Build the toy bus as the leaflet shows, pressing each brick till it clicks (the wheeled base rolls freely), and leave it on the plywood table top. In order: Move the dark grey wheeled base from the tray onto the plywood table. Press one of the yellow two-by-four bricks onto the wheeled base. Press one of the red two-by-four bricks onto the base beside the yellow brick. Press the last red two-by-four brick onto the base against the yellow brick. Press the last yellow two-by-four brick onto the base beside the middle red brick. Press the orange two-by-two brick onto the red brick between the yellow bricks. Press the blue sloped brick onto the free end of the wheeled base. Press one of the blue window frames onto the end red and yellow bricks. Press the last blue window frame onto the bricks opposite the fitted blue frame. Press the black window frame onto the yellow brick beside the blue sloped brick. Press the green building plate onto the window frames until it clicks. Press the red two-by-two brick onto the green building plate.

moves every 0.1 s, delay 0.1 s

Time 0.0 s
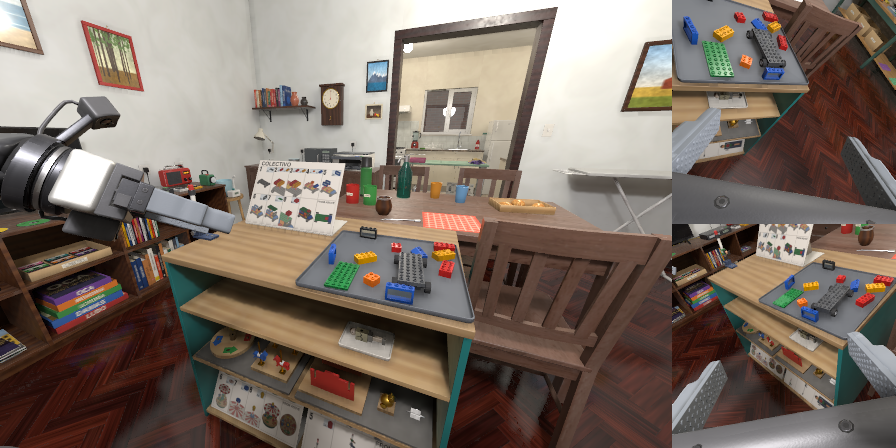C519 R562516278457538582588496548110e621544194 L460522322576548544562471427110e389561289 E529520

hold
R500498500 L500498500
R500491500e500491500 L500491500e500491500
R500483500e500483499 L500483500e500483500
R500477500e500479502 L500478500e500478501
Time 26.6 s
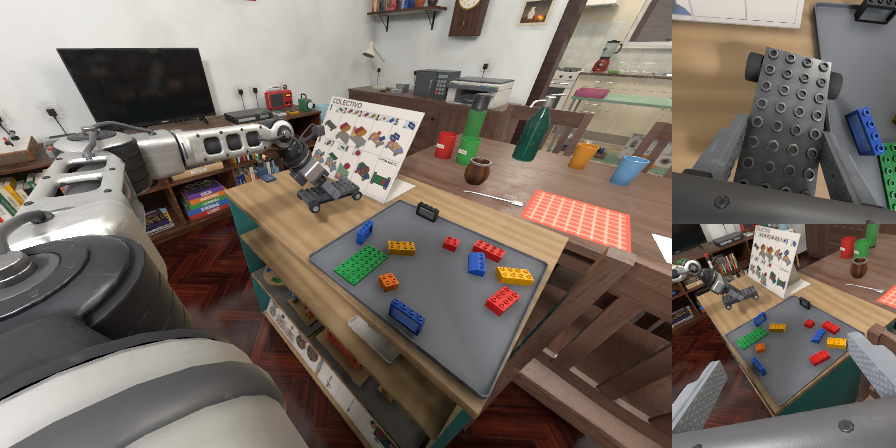C536 R574509260482538591598496521110e607538163 L492580405553580529549500413063e418530332 E546536

Re500499500 L493529508500502501500e507500505
L498526502
L500519500
L499515499
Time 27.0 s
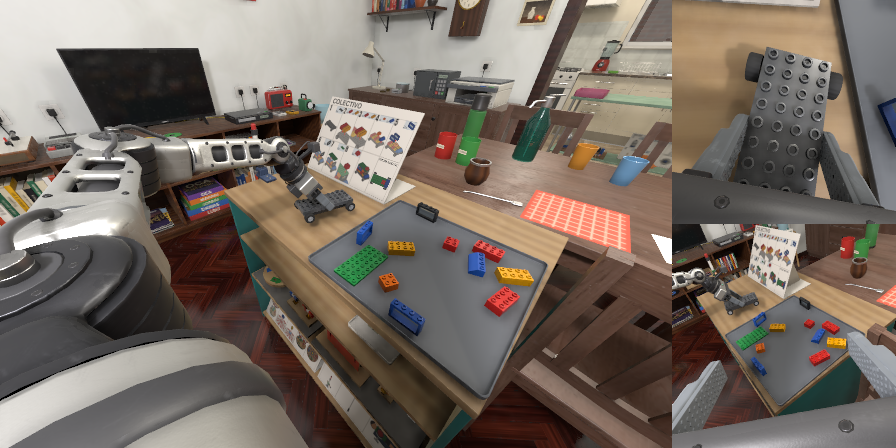C536 R574510260482538591598496521110e606538163 L490592407553580528547500412063e421531334 E546536

L499508500
L500502500
hold
hold
hold
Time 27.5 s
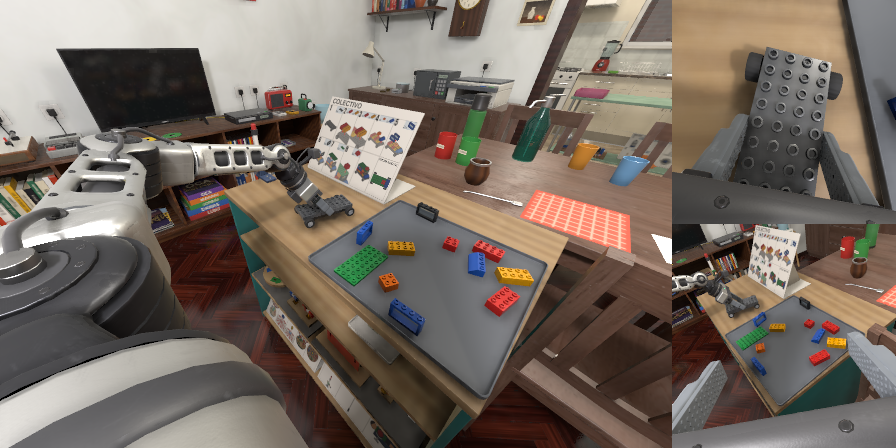C536 R574510260482538591598496521110e607538163 L490594407553580528547500412063e421531334 E546536

hold
L501505500
L501510500
L500510500
L500506500
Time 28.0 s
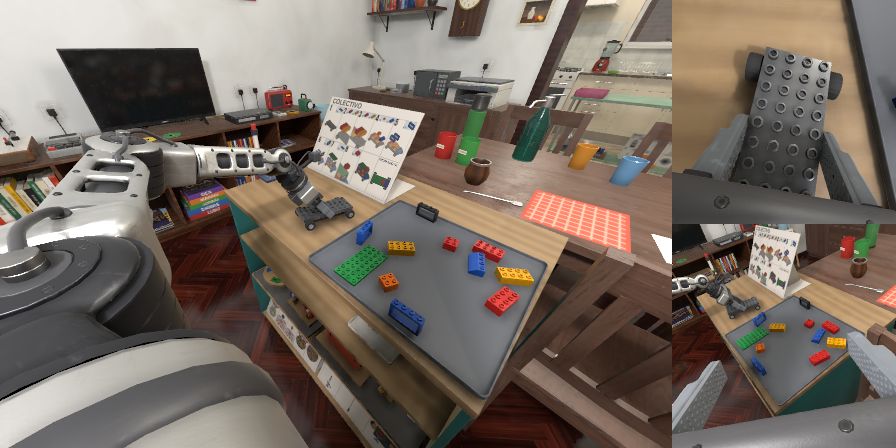C536 R574510260482538591598496521110e606538163 L490597407553580528547500412063e422532334 E546536

L500503500
hold
hold
L499501500500500500515
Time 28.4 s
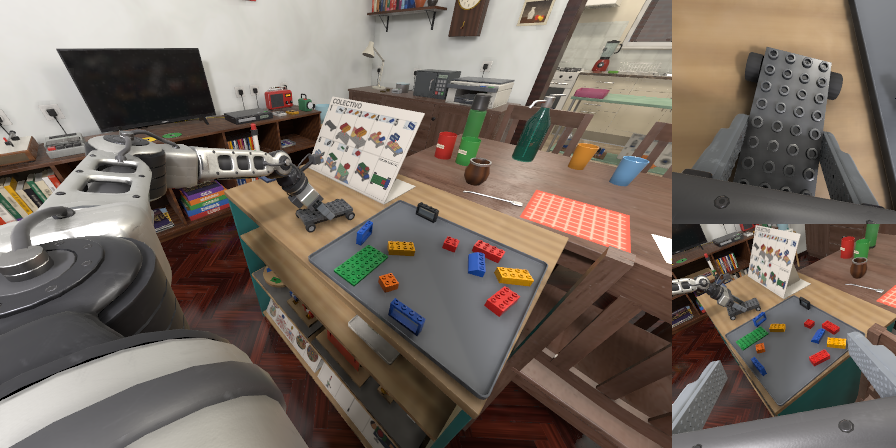C536 R574510260482538591598496521110e606538163 L490598407553580528547500412063e422532335 E546536

hold
hold
hold
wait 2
L501488500
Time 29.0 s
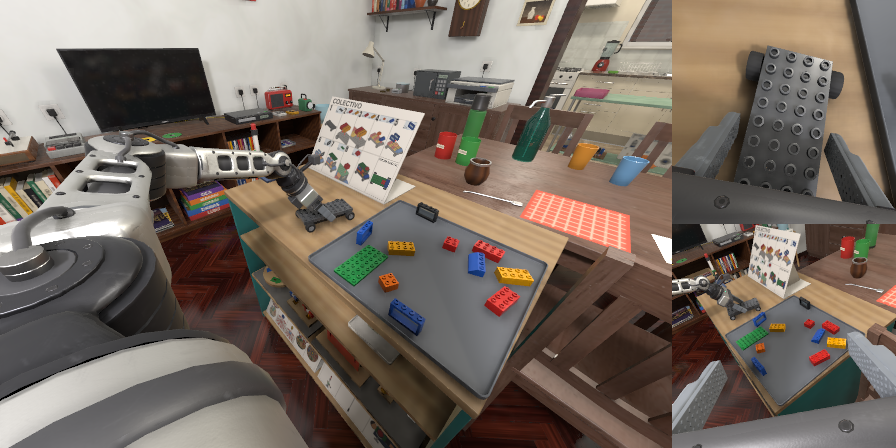C536 R574510260482538591598496521110e606538163 L490598407553580529547500412078e422532335 E546536

L502476499500501500500
L507467496500502500500
L515465491500503500500
L528475483500505500500
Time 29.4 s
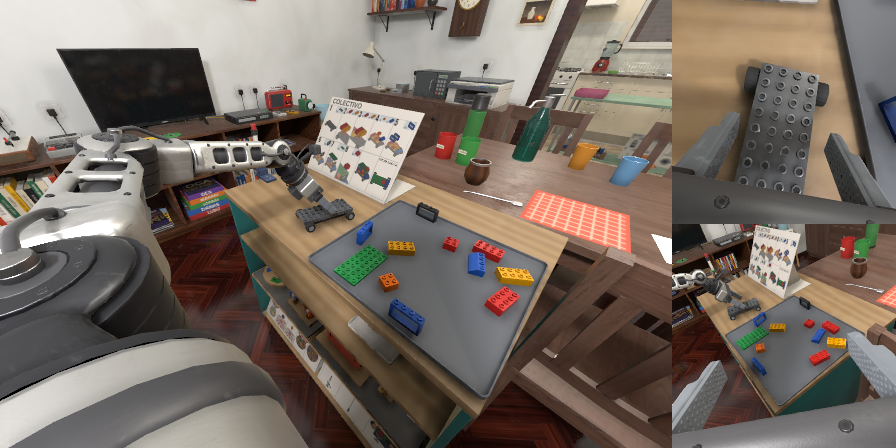C536 R574510260482538591598496521110e607538163 L492587406554580527545500411078e421530334 E546536

L541488477500507500500
L547498473500508500500
Re500499500 L547502472500508500500e519495510
L546504472499508500500
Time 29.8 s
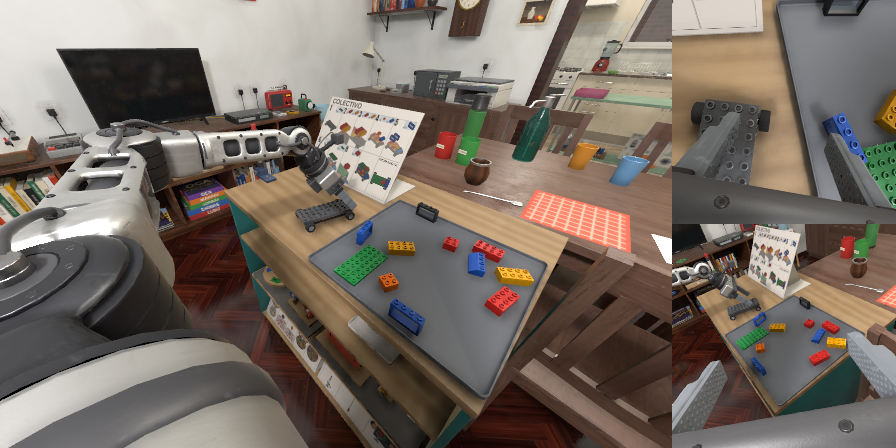C536 R574509260482538591598496521110e606538163 L510582395556580522536500407078e426529337 E546536

L547503473500509500500
L547505473500509500500
L546504473500508500500
L546504472500508500500
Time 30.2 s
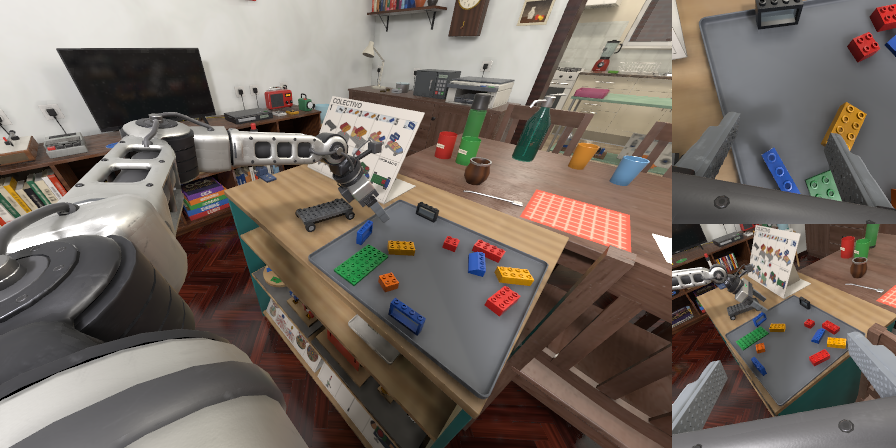C536 R574509260482538591598496521110e607537162 L531584383558580514523500403078e438528342 E546536

L546504472500508499500
L546504473500508499500e536497507
L546504473500508500500
L546503473500508500500
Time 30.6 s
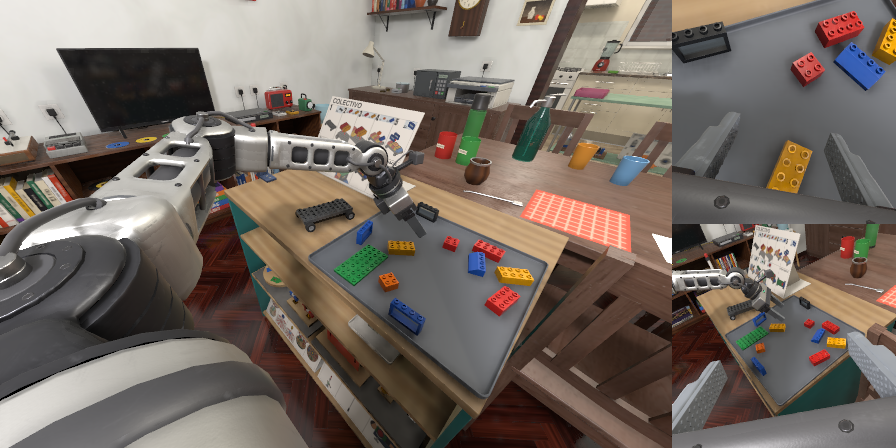C536 R574509260482538591598496521110e606538162 L552586371560580507511500401078e454527345 E546536

L546504473500508500500
L546504473500508500500
L545504473500508500500
L543503474500508500500
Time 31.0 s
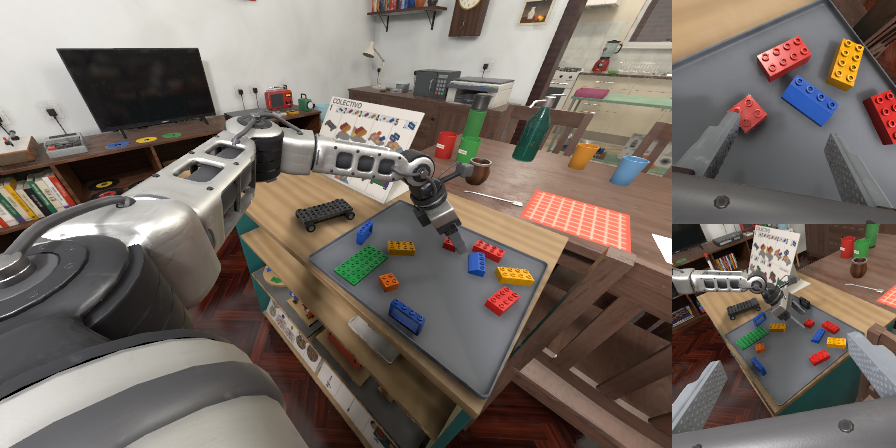C536 R574509260483538591598496521110e606538162 L572588359560580499498500400078e473529344 E546536

L540503476500507499500
L535503479500506499500
L530502483500505500500
L524502486500504500500
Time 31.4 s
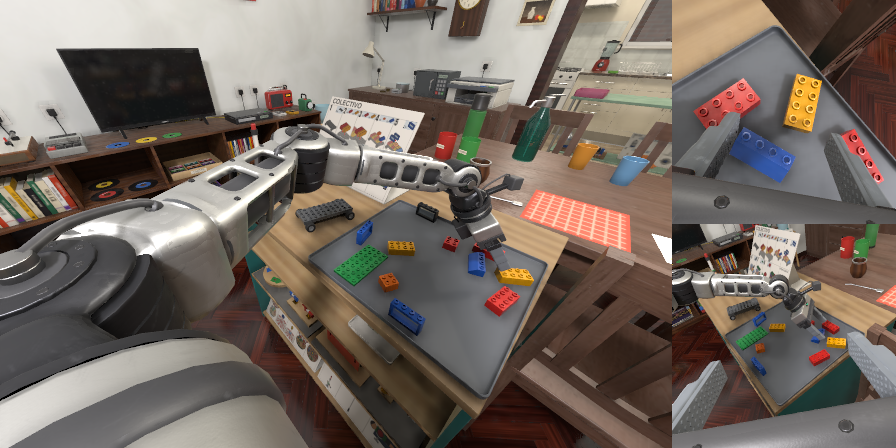C536 R574509260483538591598496521110e606538162 L589589349560580492488500401078e488532340 E546536

L518502489
L510501495501501500500
hold
hold
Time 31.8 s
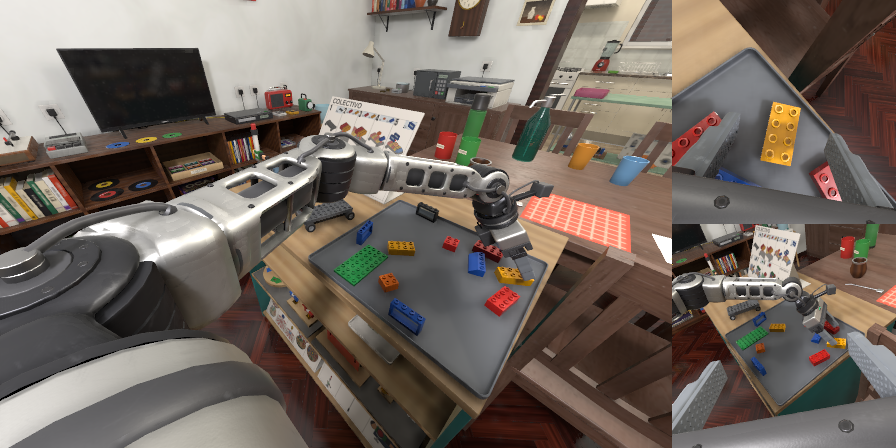C536 R574509260482538591598496521110e606538162 L596590345559580491485500401078e493533338 E546536

hold
hold
L502510498500500499468
L505520497
L506523498
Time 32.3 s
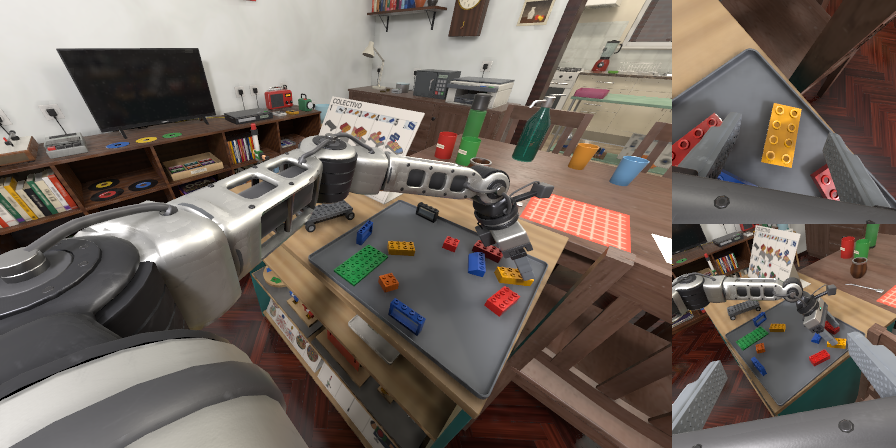C536 R574509260482538591598496521110e606538162 L596593345560580491485500401047e494536337 E546536

L504517499
L502510499
hold
hold
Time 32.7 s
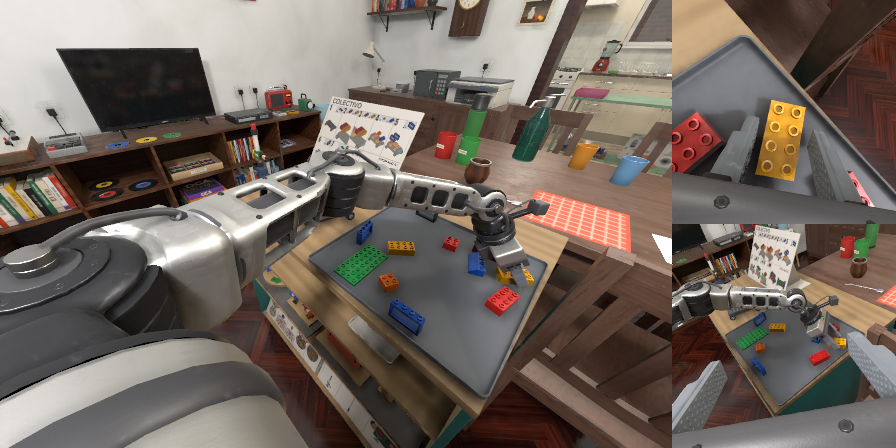C536 R574509260482538591598496521110e606538162 L598599344560580491485500401046e496539336 E546536

hold
L500500501500500500474
hold
hold
L499500500
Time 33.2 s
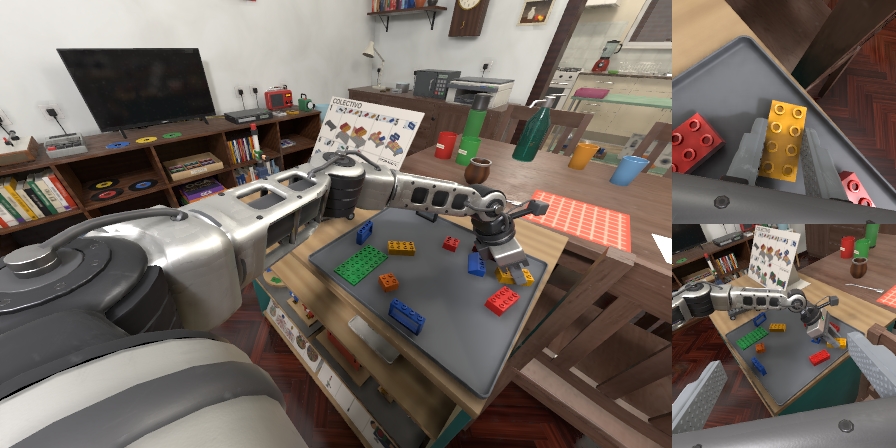C536 R574509260482538591598496521110e606538162 L598599344560580491485500401030e496539336 E546536

hold
L500500500
hold
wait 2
L499488500
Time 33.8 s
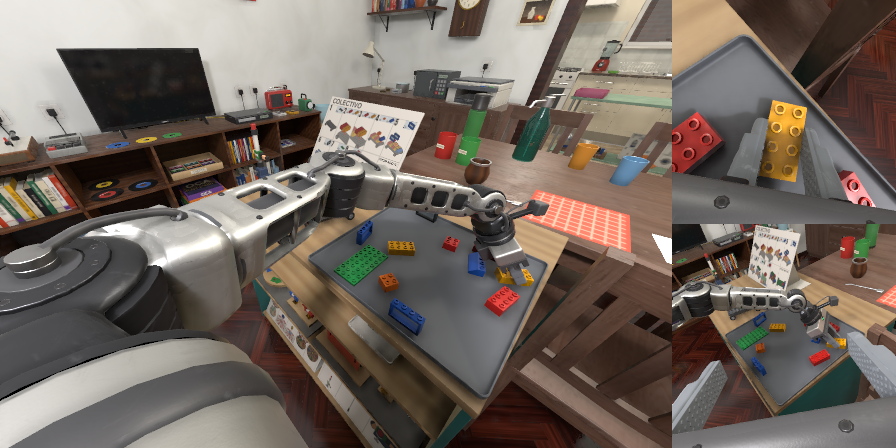C536 R574509260482538591598496521110e606538162 L598599344560580491485500401030e496539336 E546536

L497478502500499500500e496484505
L488478510500493500500
L479484516499485500500
L474489520499482500500
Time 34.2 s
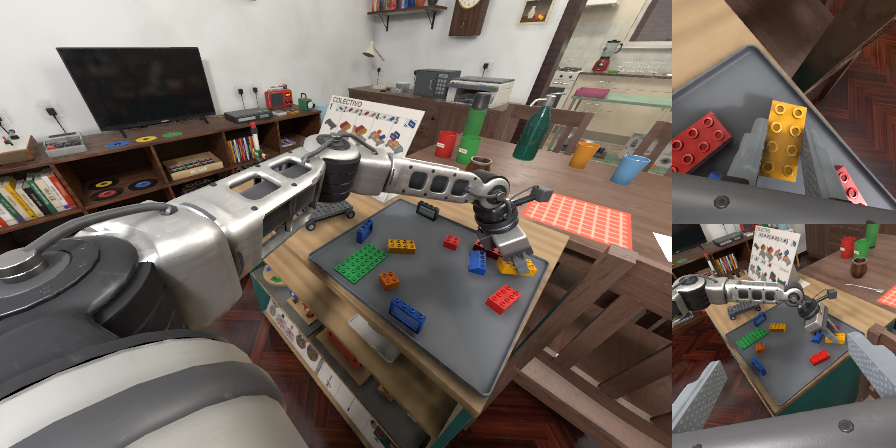C536 R574508260482538591598496521110e607537163 L594590347560580496493500400030e490529339 E546536

L473494520500482501500
L473496521500481500500
L472497521500481500500
L471497521500481500500
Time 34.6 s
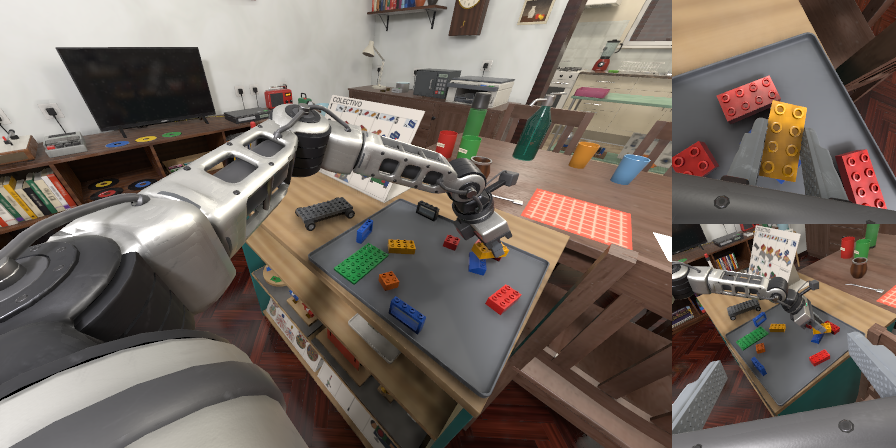C536 R574508260482538591598496521110e607537163 L582587356559579513521500402030e480522342 E546536

L471497521500481501500
L471498521500481501500
L471498521500481500500
L471497521500481500500
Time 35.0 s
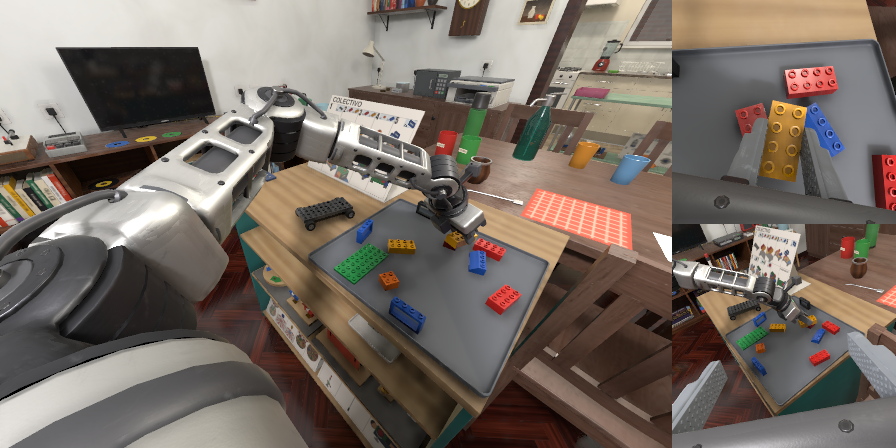C536 R574508260482538591598496521110e607537163 L569586365553580529548500412030e471518344 E546536

L471498521499482500500e484495502
L471497520500482500500e485494501
L470498520500481500500e486498501
L470498521500481500500e486498500
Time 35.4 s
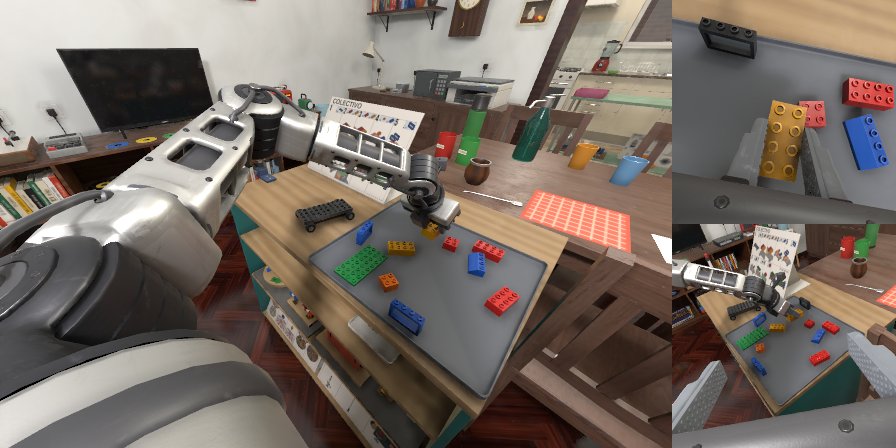C536 R574509260482538591598496521110e606538162 L556586375543580543571500429030e464518344 E546536

L470498520500481500500
L470497519500481501500
L470497519500482501500
L470497520500482500500
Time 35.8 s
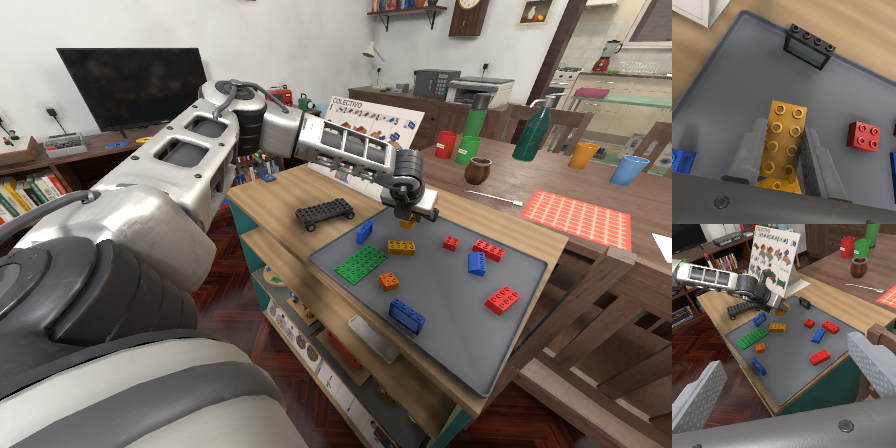C536 R574509260482538591598496521110e607537163 L542584383528580553588500453030e459517344 E546536

L469498520500481500500
L470498519500481500500
L470497519500482501500e494497499
L469497519500482501500e495496499
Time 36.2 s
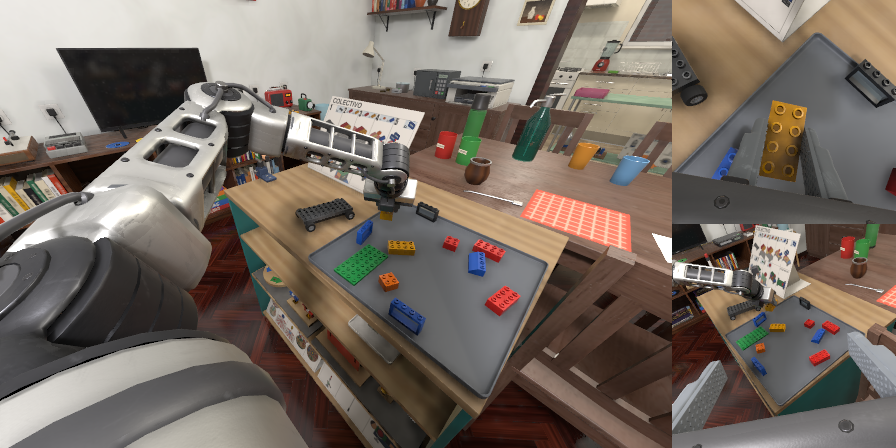C536 R574509260482538591598496521110e607537163 L529583392512580559598500480030e455517344 E546536

L469497518500481500500
L469498518500481500500
L469498518500482501500
L470498517500482501500
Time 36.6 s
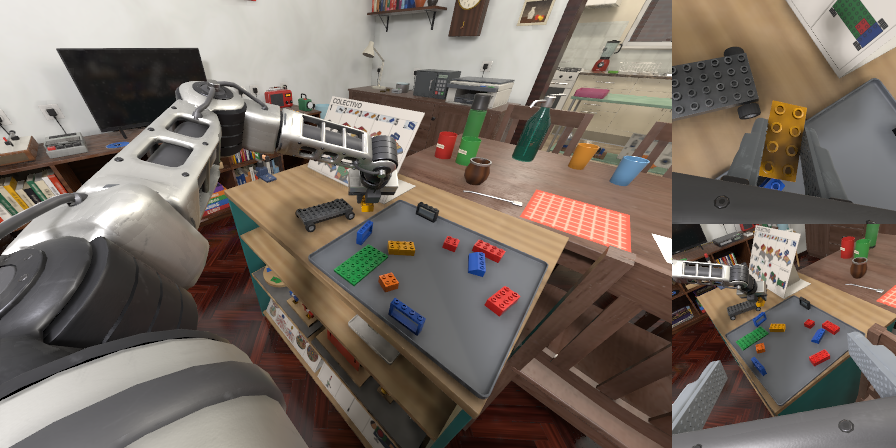C536 R574509260482538591598496521110e606538162 L515582400495580560600500508030e453518344 E546536

L470498517500481500500
L469499518500481500500
L470502517501482500500
L476507513501486500500
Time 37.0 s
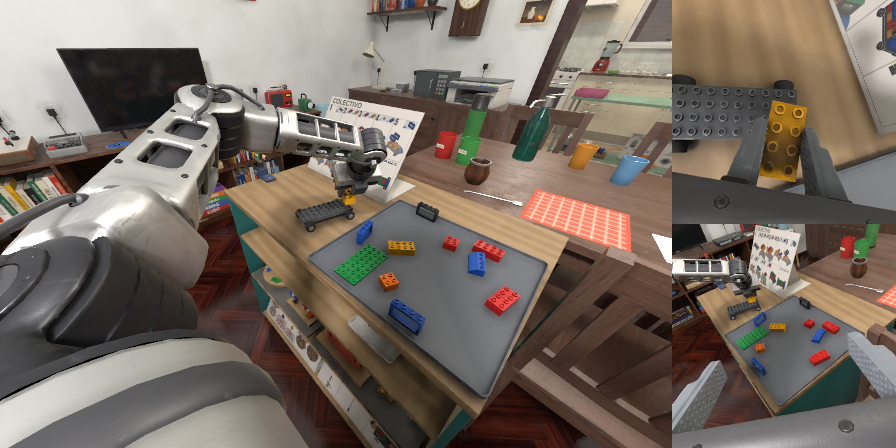C536 R574509260482538591598496521110e606538162 L501582408478580556593500536030e452519344 E546536

L483512509500491501500
L492513505
L498513501500499500500e504503501
L500507500e503498500
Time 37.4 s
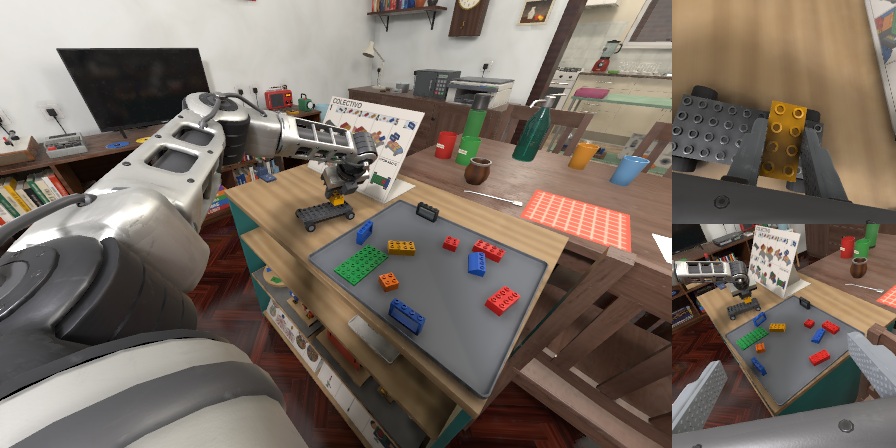C536 R574509260482538591598496521110e606538162 L495587412471580553588501547030e454521344 E546536

Le501499500
hold
hold
L501503500
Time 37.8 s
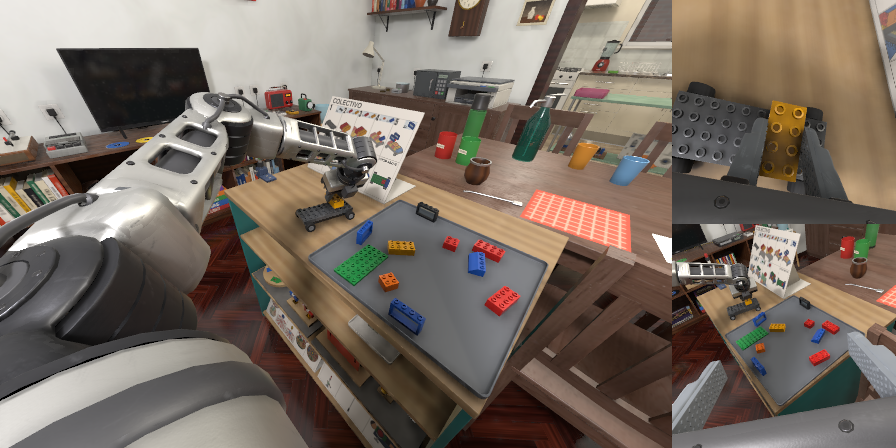C536 R574509260482538591598496521110e607538162 L495588412471580553588501547030e454521344 E546536

L501506499
L501506499
L500505500
L500504500
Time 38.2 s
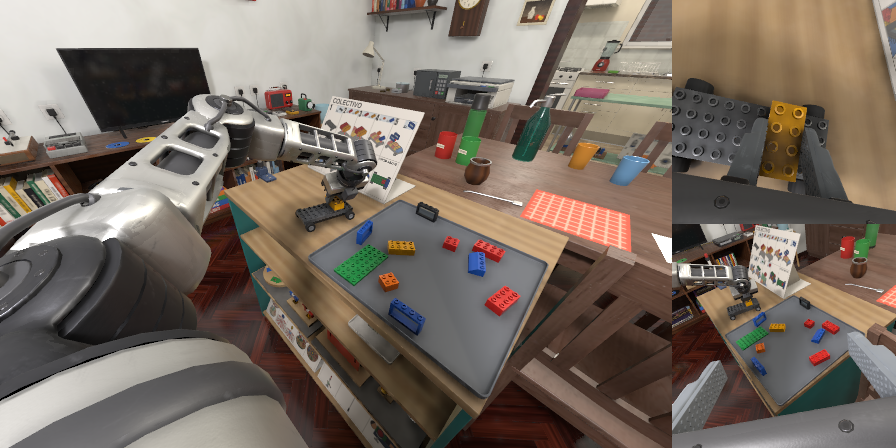C536 R574509260482538591598496521110e607538162 L496590411471580553588501547030e455522345 E546536

L500503500
L499502501
hold
L499502501
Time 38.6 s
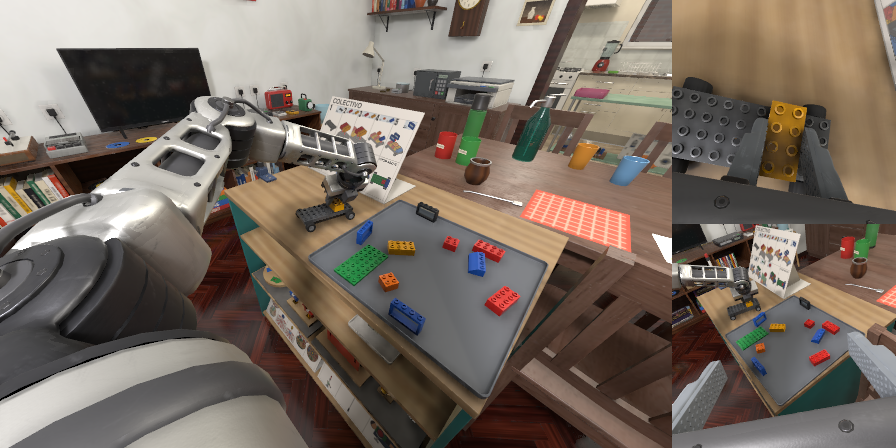C536 R574509260482538591598496521110e606538163 L495591412471580553588500547030e455522345 E546536

L499503501
L499507500499500500500
L499511500498500499500
L499517500
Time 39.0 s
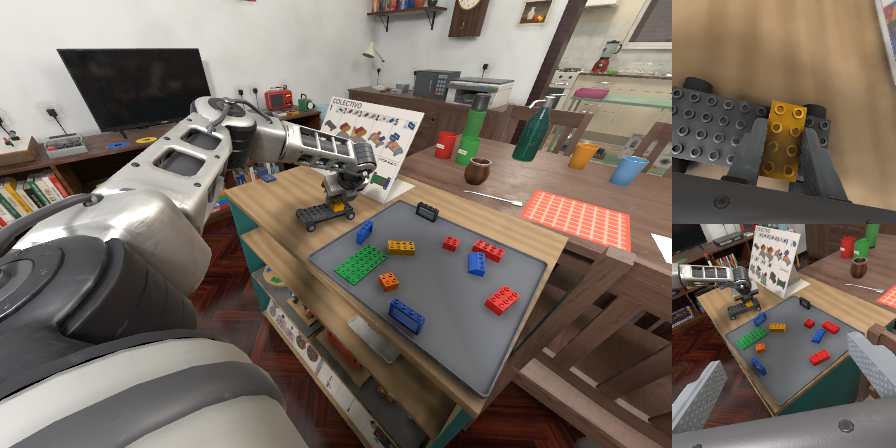C535 R574509260482538591598496521110e606538163 L496591412472580553588500547030e455523345 E546536

L498522500497500499500
L497520500
L496519499
L496511499498500501500
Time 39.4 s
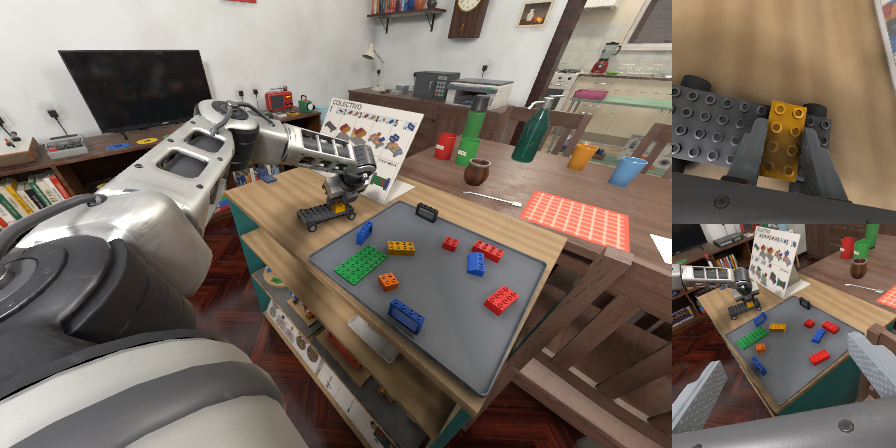C535 R574509260482538591598496521110e606538163 L496592413472580554588499547030e456524346 E546536

L497504499499500501500
L498502500
hold
hold
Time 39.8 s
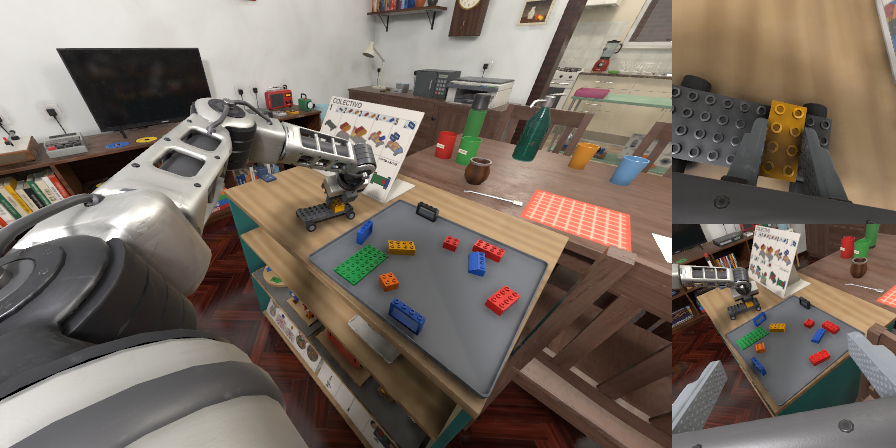C536 R574509260482538591598496521110e607537163 L496591412472580553588500547030e455523345 E546536

hold
L499502500500499501515
hold
hold
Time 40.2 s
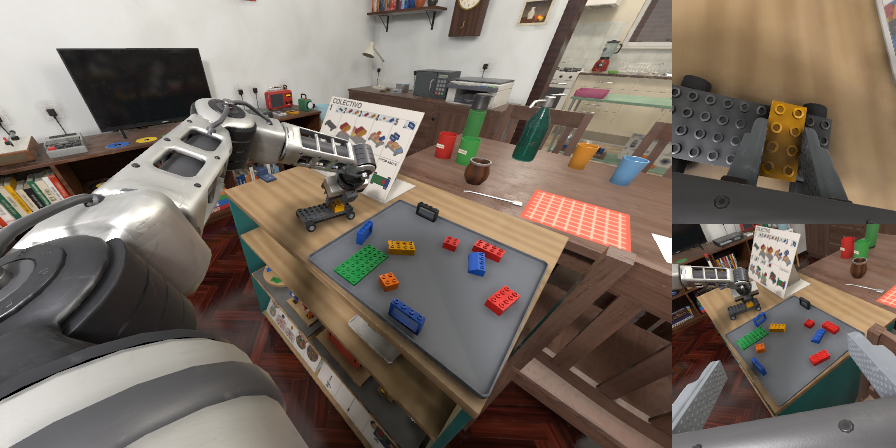C536 R574509260482538591598496521110e607538163 L495592412471580553588500548045e455523345 E546536

hold
hold
hold
L501489499500501500532
L506479497500502500500
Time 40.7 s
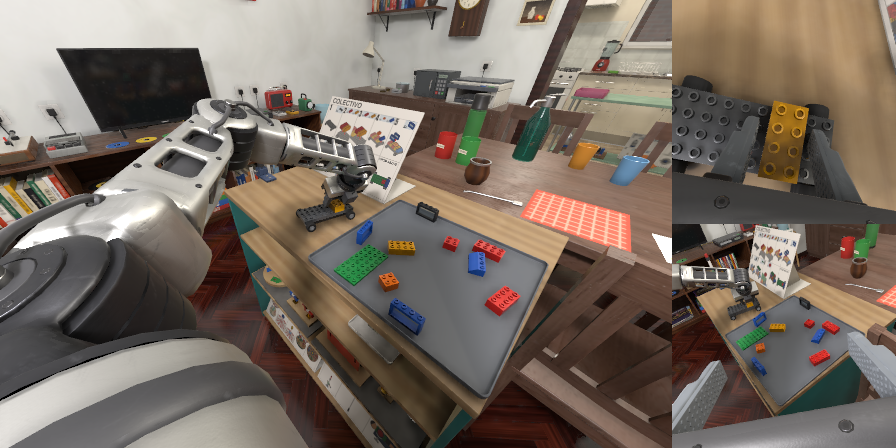C536 R574509260482538591598496521110e607537162 L495592411471580553588501548045e455522345 E546536

L521480491500508500500
L537489484500514500500e507491499
L545496480501517500500e514492500
L548501478501519500500
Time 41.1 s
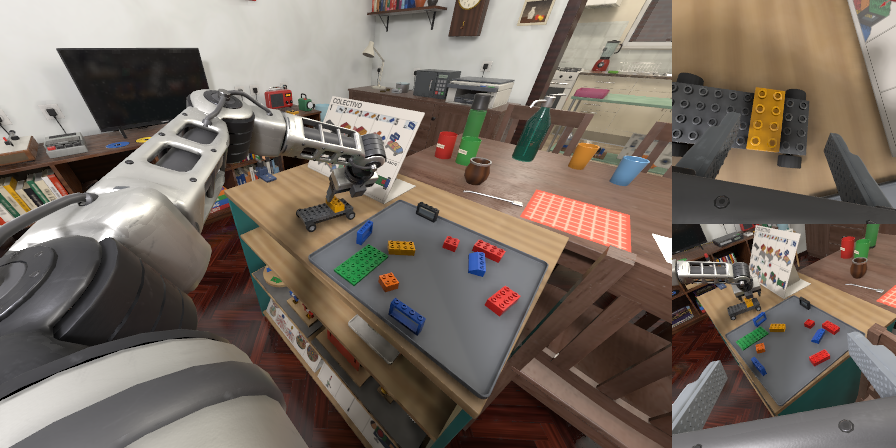C536 R574509260482538591598496521110e606537162 L507585406479579557594500534077e458519344 E546536

L548503478500519500500
L548503478500519500500
L549503477501519500500
L549503477501519500500
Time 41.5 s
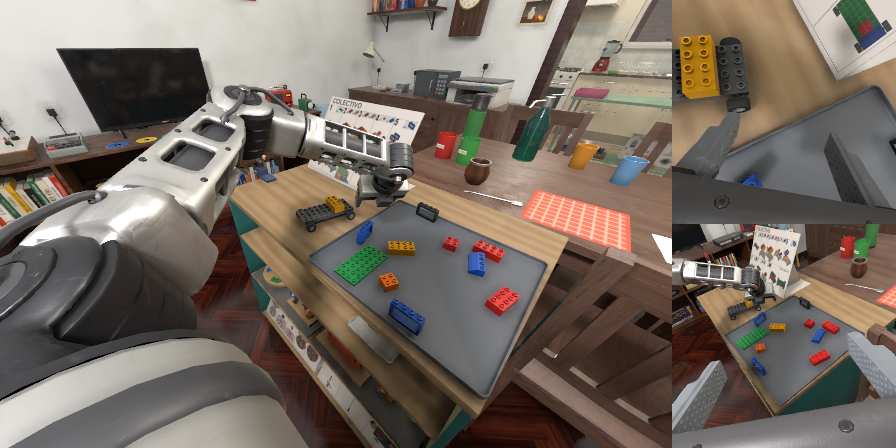C536 R574509260482538591598496521110e606538162 L528586397497579561600501505077e466519344 E546536

L549503477500519499500e522498497
L548504477500519499500
L548503476501519500500
L548503476501519500500
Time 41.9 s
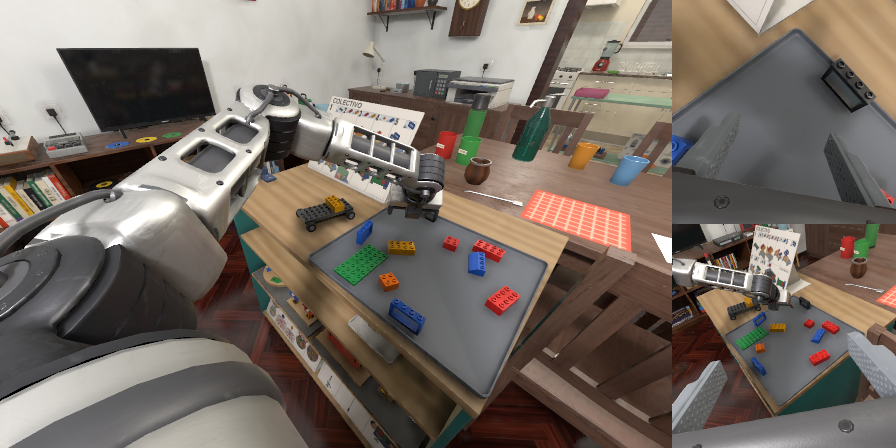C536 R574509260482538591598496521110e607537163 L550587386515578561597500476077e476519343 E546536

L548503476501519499500
L548503476500519499500e525504493
L547502477500518499500e527502491
L545502477501517499500
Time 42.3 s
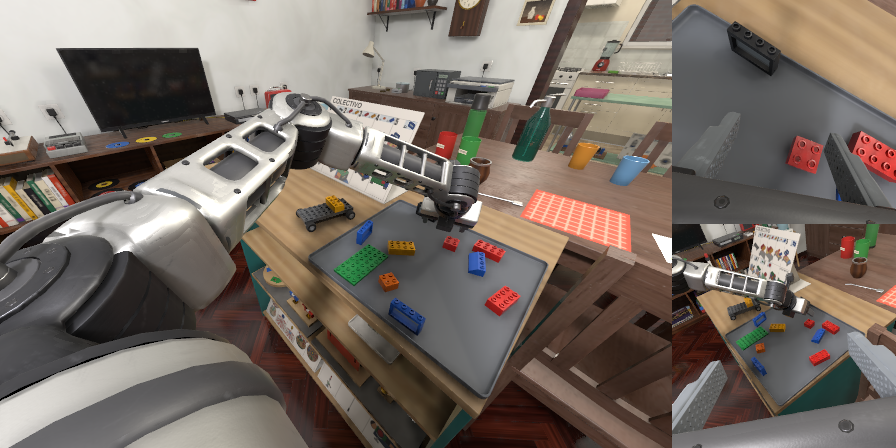C536 R574509260482538591598496521110e606538162 L572588375532578554586500449077e488521339 E546536

L539503479501516499500
L533502483500514499500
L527501486500510500500
L521501489500507500500
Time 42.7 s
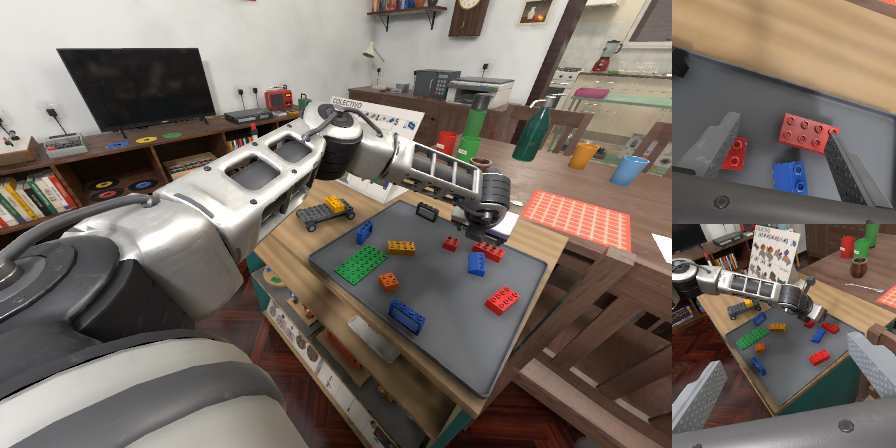C536 R574509260482538591598496521110e606538162 L588590367544577546572500431077e497524336 E546536

L511501494
L503501498
L500500500
hold
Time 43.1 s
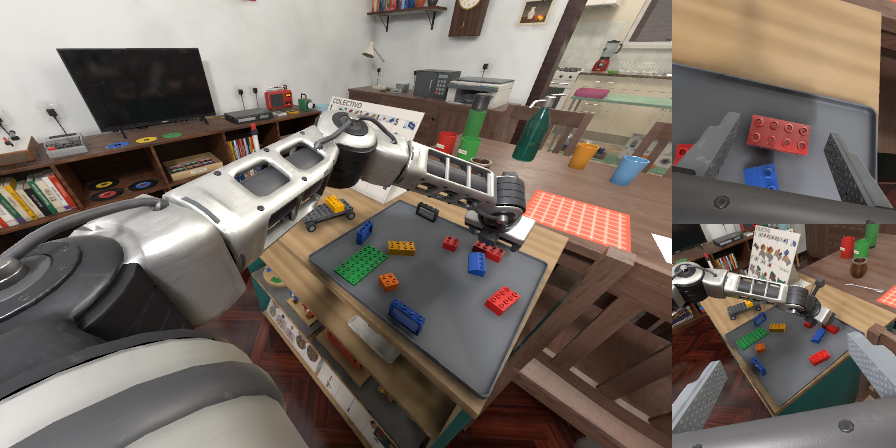C536 R574509260482538591598496521110e606538162 L592590365546577544569500428077e499525335 E546536

L500501501
L502511503
L504521504500499500500
L504522504
L502517503
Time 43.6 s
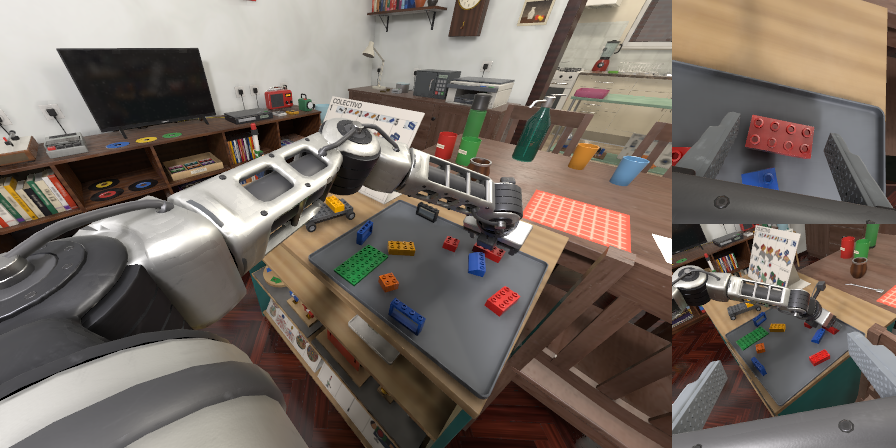C536 R574509260482538591598496521110e606538162 L594596366546577545570500429077e501530333 E546536

L501509501
L501503500
hold
hold
